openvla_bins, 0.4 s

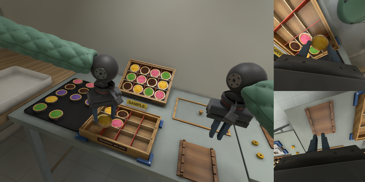R 262 145 522, -11 84 53, -94 -26 22, 14. L -125 101 610, -11 84 54, -90 15 -41, 56. Camera 513, 11 -84 -53

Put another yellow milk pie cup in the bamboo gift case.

128 128 128 128 128 128 33 138 159 136 127 126 127 127
